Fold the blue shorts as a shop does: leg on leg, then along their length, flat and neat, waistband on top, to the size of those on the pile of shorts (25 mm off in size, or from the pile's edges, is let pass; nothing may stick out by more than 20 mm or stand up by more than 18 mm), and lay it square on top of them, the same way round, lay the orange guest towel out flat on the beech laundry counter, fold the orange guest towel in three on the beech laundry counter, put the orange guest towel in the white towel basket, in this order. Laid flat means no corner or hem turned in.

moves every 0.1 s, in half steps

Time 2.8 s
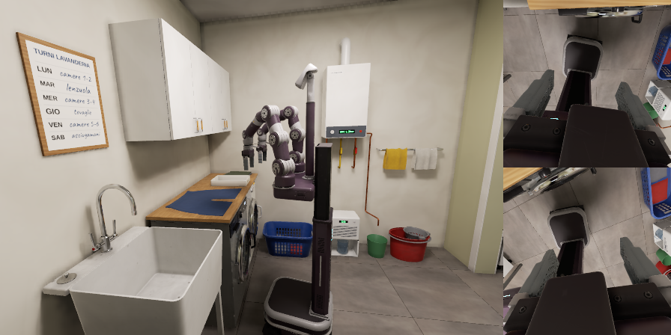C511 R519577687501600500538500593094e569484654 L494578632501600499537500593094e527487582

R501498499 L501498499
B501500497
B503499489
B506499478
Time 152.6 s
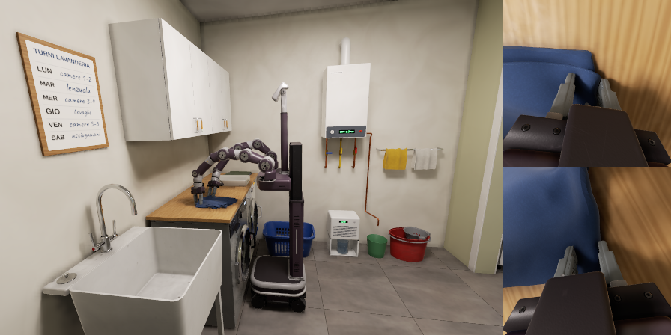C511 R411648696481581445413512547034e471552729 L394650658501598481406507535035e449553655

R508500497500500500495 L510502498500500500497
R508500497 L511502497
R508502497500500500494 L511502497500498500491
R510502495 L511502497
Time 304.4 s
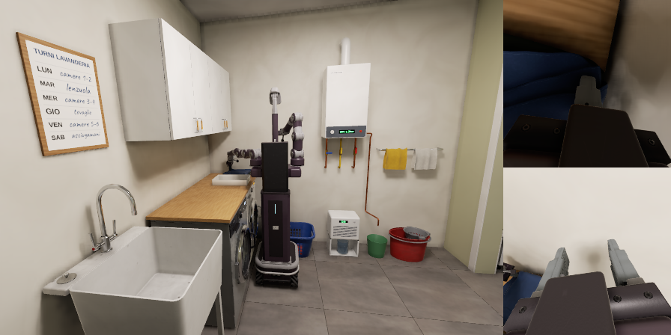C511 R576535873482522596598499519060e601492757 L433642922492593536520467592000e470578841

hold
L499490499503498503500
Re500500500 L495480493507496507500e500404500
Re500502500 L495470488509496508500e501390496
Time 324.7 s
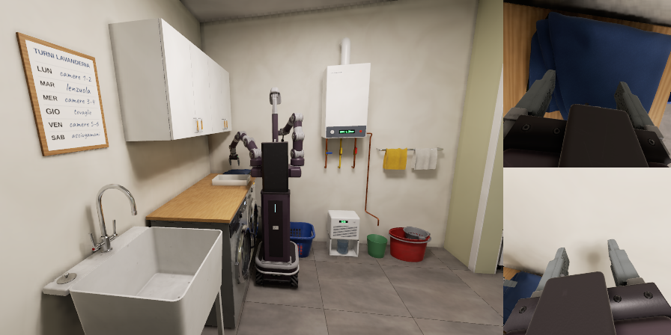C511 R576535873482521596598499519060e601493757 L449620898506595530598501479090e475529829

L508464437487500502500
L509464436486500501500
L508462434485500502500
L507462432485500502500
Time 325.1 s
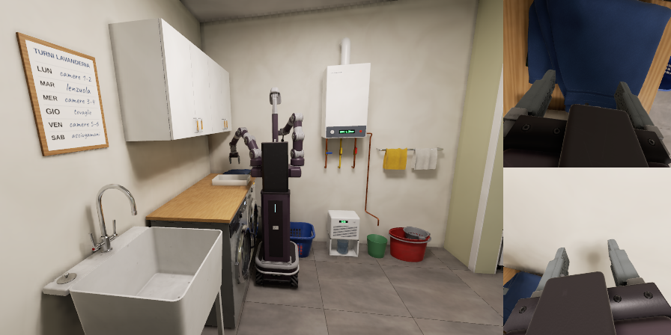C511 R576535874482522596598499519060e601493757 L451613885504597522598501479090e478520822

L507462432485500502500
L507462432485500502503
L506464436486500504500
L505468440486500504500
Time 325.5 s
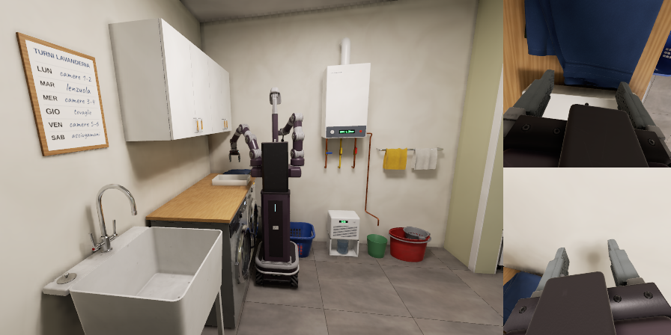C511 R576535874482522596598499519060e601493757 L452606872502599513598501479093e481512814

L506472452485500502500
L505478461485500502500
L504486477490500502500
hold
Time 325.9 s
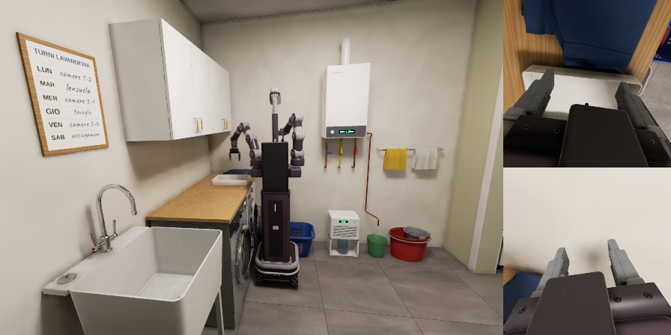C511 R576535873482521596598499519060e601493757 L453602864500600504598501479093e484508811

hold
hold
L507500507501486499495
L512502516505472497489
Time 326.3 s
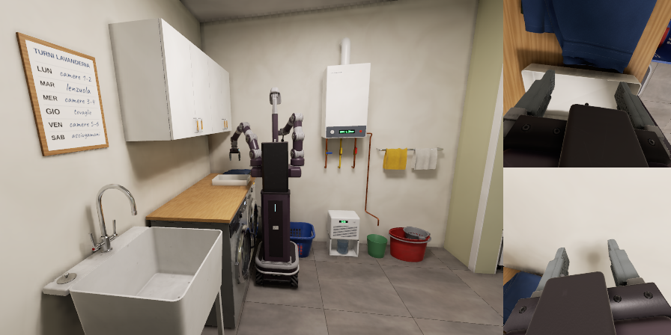C511 R576535873482521596598499519060e601493757 L453602864501600504598500482088e484509811

R503498497 L518504524507466498500
L521504527507466498495
L526504531507466498500
L526506534508466497494
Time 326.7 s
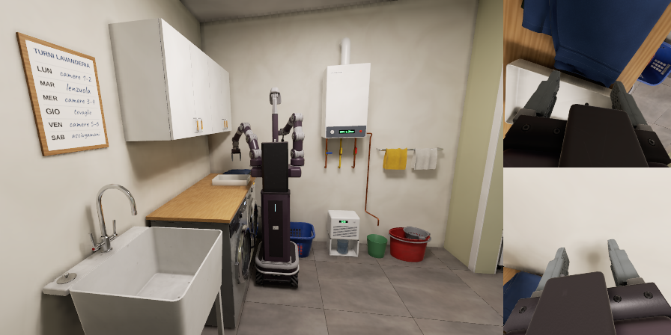C511 R576535873482522596598499519060e601493757 L457603870500600509600499507077e485510813

L527506535508466497500
L529506537508466497494
L529508537508466497500
L529508537508466497495
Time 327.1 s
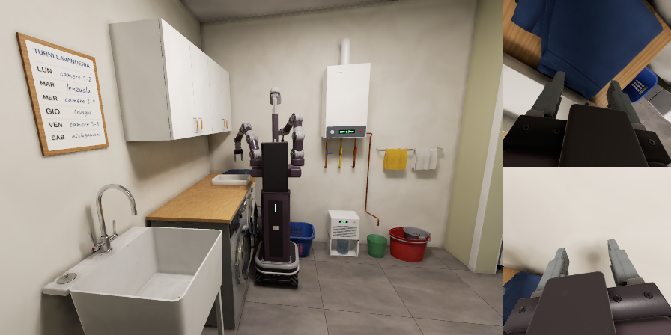C511 R576535873482522596598499519060e601493757 L463605878499599514595496532065e487511817

L527508535508466497500
L527508532507466498495
L529512531505468497500
L529512531505470494496
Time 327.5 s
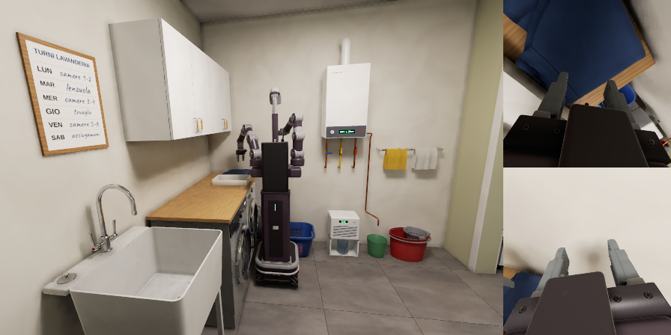C511 R576535873482522596598499519060e601493757 L468608886497598517584493554055e490514821

L529514531504470493500
L530516532502468491496
L532518534502470491500
L532518534502470491495
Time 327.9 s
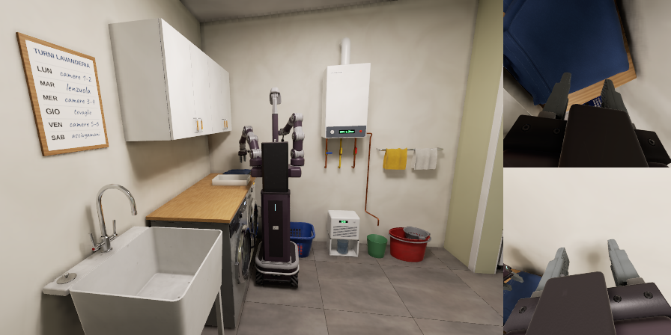C511 R576535873482522596598499519060e601493757 L474612893499598518569488571047e492518826

L532520534502470491500
L531520531502470491496
L530520529504470493500
L529518528504470493496
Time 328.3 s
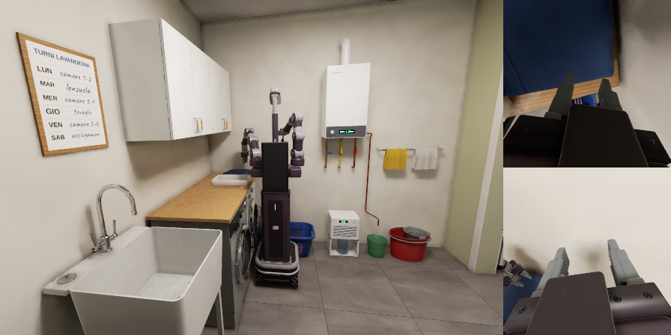C511 R576535873482522596598499519060e601493757 L480616900500598519553484583038e494524832

L527518527502468491500
L524516524502468491496
L520512520504470493500
L516508515504472493500
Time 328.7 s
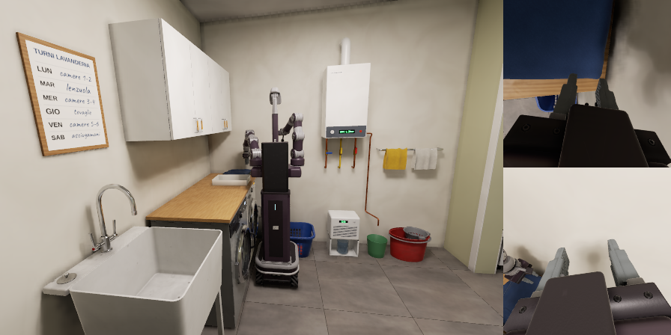C511 R576535874482522596598499519060e601493757 L485620906501598520529480594030e496528836

L510504506501482496500
hold
hold
hold
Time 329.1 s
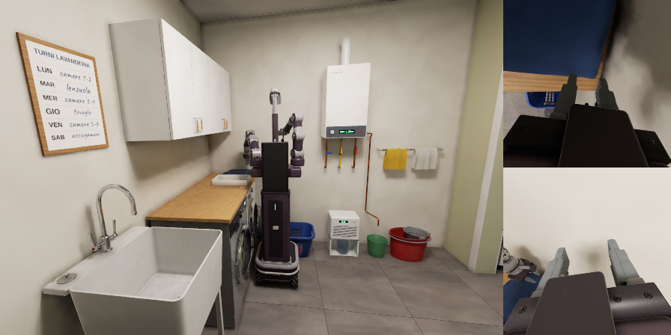C511 R576535873482521596598499519060e601493756 L486621907501598521521480596030e496529836

L486496495500496503512
L470494492499490507525
L457492488498488509500
L450492487498488509513
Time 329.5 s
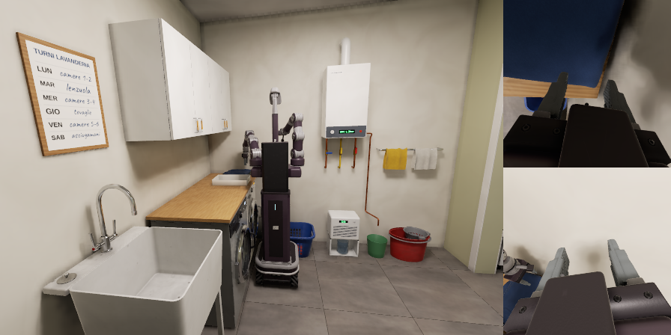C511 R576535873482521596598499519060e601493757 L480620906496598519516482597067e495529836

L444490488498488509500
L443490486498488509513
L443492486498488509500
L447494487498488509513
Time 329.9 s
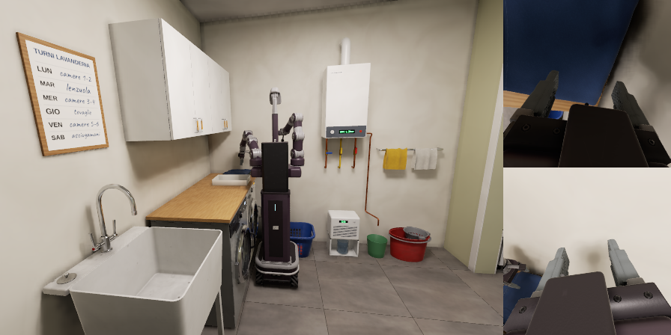C511 R576535873482521596598499519060e601493757 L468619904489598517508484598093e491529835

L457494488498488509500
L467494492498488509500
L481494494
hold
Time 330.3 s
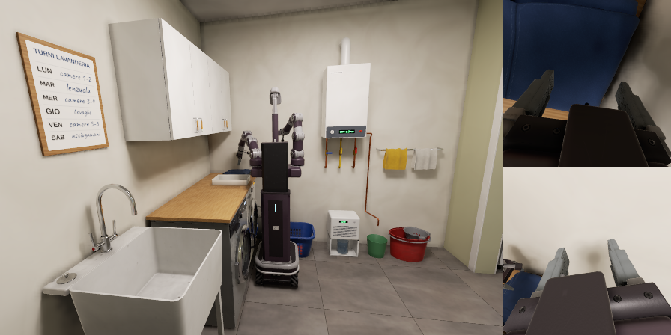C511 R576535873482522596598499519060e601493757 L461618903484598515503485599094e489530835

hold
hold
L489502482499488499497
L475508465497476495494
L465510452495472493500
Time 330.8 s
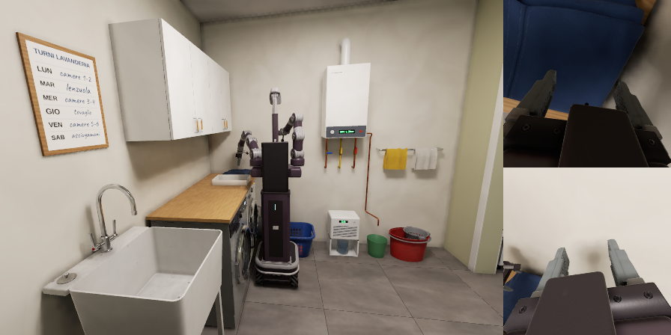C511 R576535874482522596598499519060e601493757 L459619899484598512494487599088e487529834

L460510446495472493500
L454512440497472492500
L451514438497472492495
L451518438494472492500
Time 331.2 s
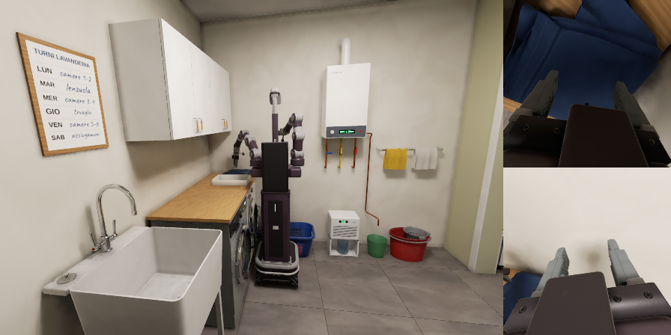C511 R576535873482521596598499519060e601493757 L449622888488599507474490596083e481528830

L453518439494472492497
L457518446495472493500
L460520451495472493500
L464524460497476492500
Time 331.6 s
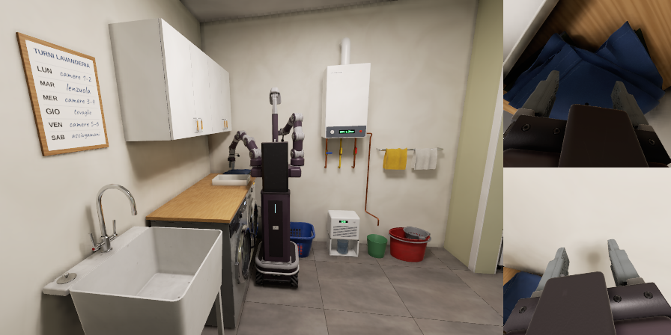C511 R576535873482521596598499519060e601493757 L440627877493600501454496589080e474529827

L465530464498480493500
L473534470500484492500
L482534478500486492497
L489532488501490496497
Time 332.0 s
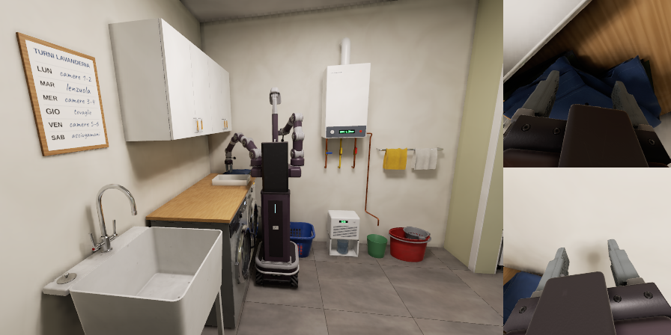C511 R576535873482522596598499519060e601493757 L434634871500600500443500582077e467535826

L497530495500496500500
L501526499
L504526498
L503522497
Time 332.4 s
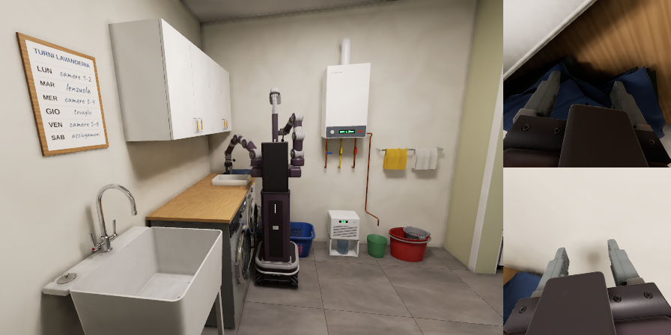C511 R576535873482522596598499519060e601493757 L433640871500600499442501581077e465539828

L500516497
L500508497
hold
hold
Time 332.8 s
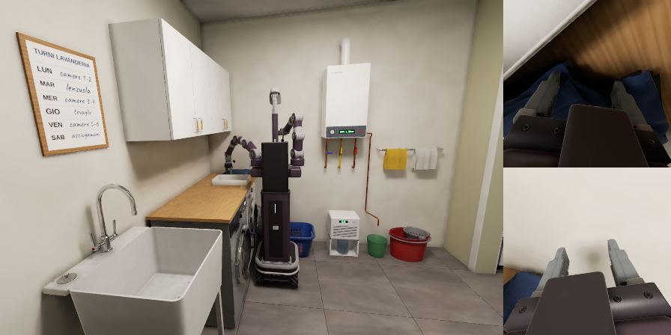C511 R576535873482521596598499519060e601493757 L433643870500600499442500581077e465540828

hold
L501500499
L501502499
L501504499
L501506499
hold
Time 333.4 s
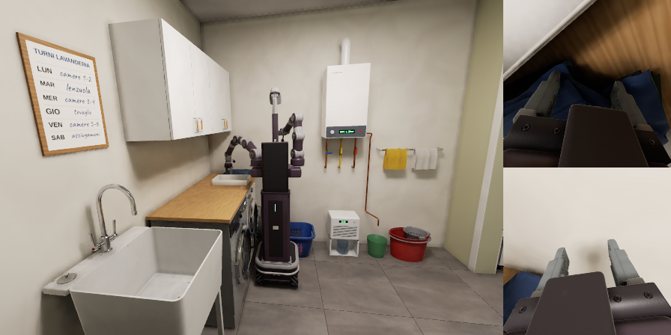C511 R576535873482521596598499519060e601493757 L433643870500600499442501581077e465541828

L501506499
hold
L501508499
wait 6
L503488497501500501497
L503476494501500501505
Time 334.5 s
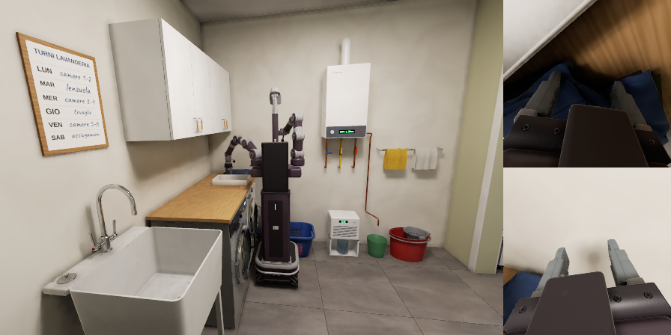C511 R576535873482521596598499519060e601493757 L433642870500600500442500581074e465540828

L504464493501500501490
L506458490500502500494
L508458485500514500504
L510466482500524500500
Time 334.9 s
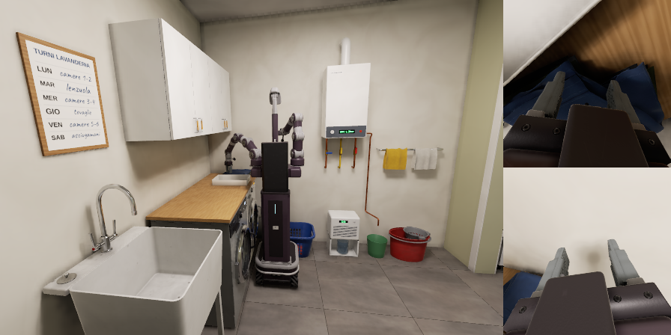C511 R576535873482521596598499519060e601493757 L434635869499600500445499583064e467534825

L516472476500530500500
L521474470500530500493
L523474465500530500500
L527474460500530500492
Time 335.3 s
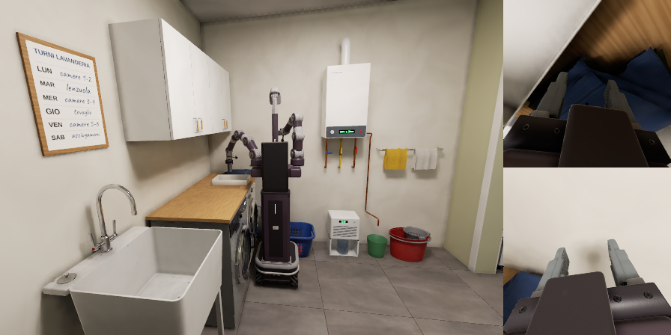C511 R576535874482522596598499519060e601493757 L438630863499600501464499593057e470526821

L529476459499530499500
L530478457499532499494
L530480457497532500500
L530482457499530501494
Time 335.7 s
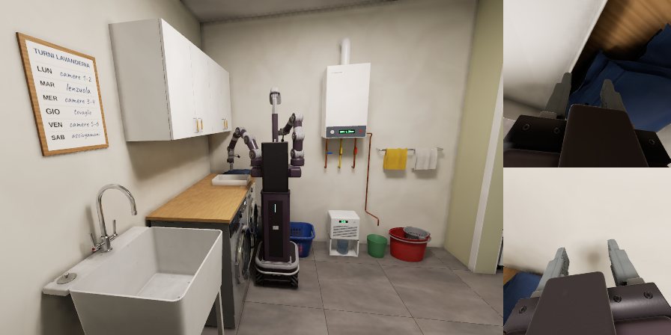C511 R576535873482522596598499519060e601493757 L444626855499600501486499599045e474519815

L530484460500530500500
L526484465499530499495
L521486470499530499500
L516488476499528499500
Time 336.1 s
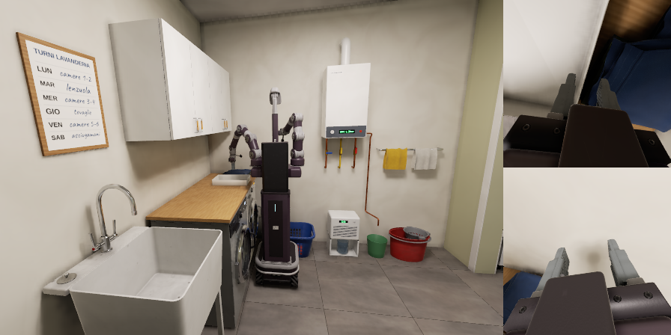C511 R576535873482521596598499519060e601493757 L449623848500600501509499600034e477513810

L509492487500518500500
hold
hold
hold
hold
